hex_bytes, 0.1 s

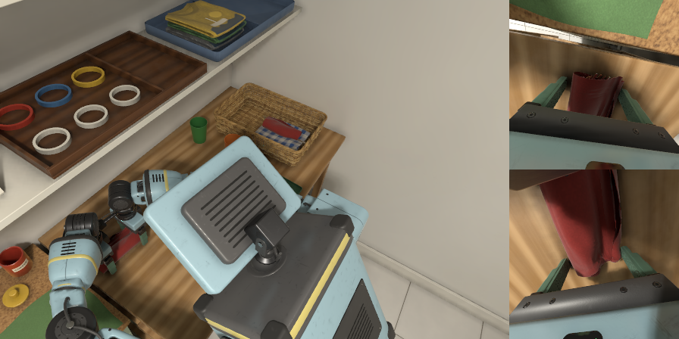R -342 1052 632, 0 100 -1, -82 1 57, 95. L -419 1052 526, 0 100 0, -82 -1 57, 96. Base. Camera 1867, 5 74 67, 100 -7 0

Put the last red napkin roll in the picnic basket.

7FD7EF8008017FB80D2AB8037FA80180180080F27E800800800
